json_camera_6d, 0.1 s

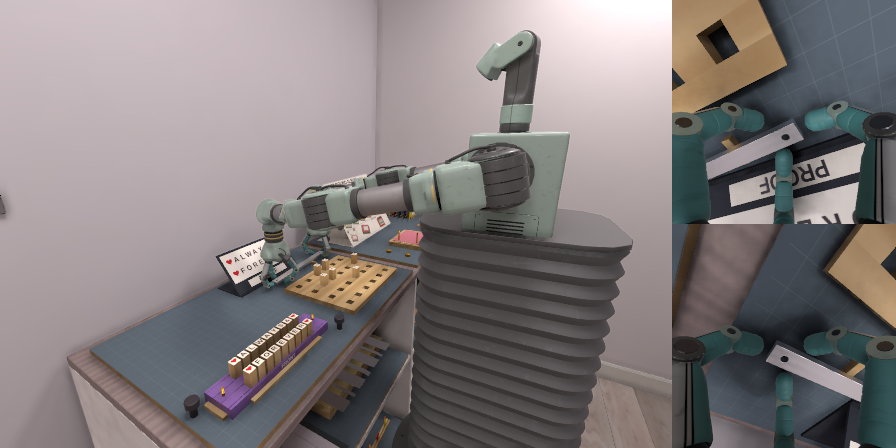R -66 124 1257, 2 96 28, -47 26 -84, 43, tips 0 -30 133, 26 14 132, -25 15 133. L -193 195 1022, 2 96 28, -47 26 -84, 43, tips 0 30 133, 25 -15 133, -26 -15 133. Base. Camera 492, -2 -96 -28
{"right": {"position": [-0.066, 0.124, 1.257], "rotation": [0.881, 0.113, -0.460, -0.473, 0.256, -0.843], "gripper": 0.043, "thumb": [0.000, -0.030, 0.133], "index": [0.026, 0.014, 0.132], "middle": [-0.025, 0.015, 0.133]}, "left": {"position": [-0.193, 0.195, 1.022], "rotation": [0.883, 0.115, -0.456, -0.470, 0.258, -0.844], "gripper": 0.043, "thumb": [0.000, 0.030, 0.133], "index": [0.025, -0.015, 0.133], "middle": [-0.026, -0.015, 0.133]}, "base": [0.000, 0.000, 0.000]}

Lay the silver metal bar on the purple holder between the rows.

{"right": {"position": [-0.065, 0.124, 1.256], "rotation": [0.881, 0.113, -0.460, -0.473, 0.256, -0.843], "gripper": 0.043, "thumb": [0.000, -0.030, 0.133], "index": [0.025, 0.014, 0.132], "middle": [-0.025, 0.015, 0.132]}, "left": {"position": [-0.193, 0.195, 1.022], "rotation": [0.883, 0.115, -0.456, -0.469, 0.258, -0.845], "gripper": 0.043, "thumb": [0.000, 0.030, 0.133], "index": [0.026, -0.015, 0.133], "middle": [-0.026, -0.015, 0.133]}, "base": [0.000, 0.000, 0.000]}
